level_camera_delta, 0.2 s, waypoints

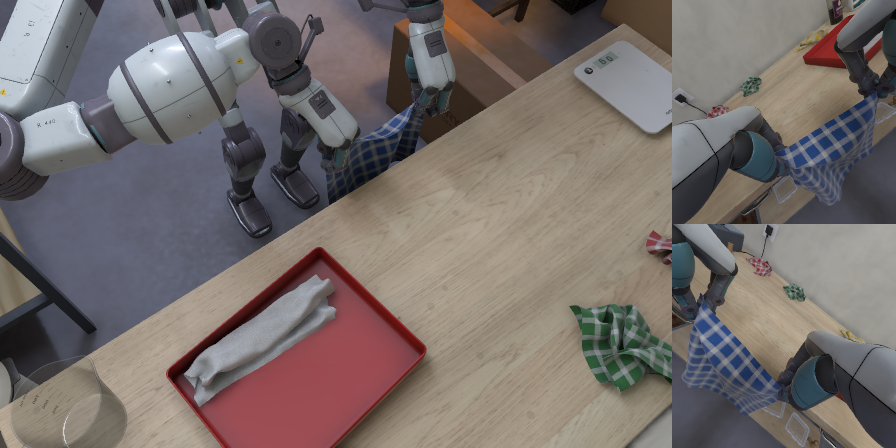R -9 865 646, -2 100 4, 72 5 -69, 0, tips 18 52 153, 30 62 155, 4 60 154. L 163 864 765, -3 100 4, -44 -5 90, 0, tips 18 -54 153, 31 -63 155, 6 -64 156. Base. Camera 1790, 0 87 50, 100 0 0

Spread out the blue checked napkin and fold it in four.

R500500500500500500500t508533485i499476489m503490495 L500500500t508465484i497524489m501514492 B500500500
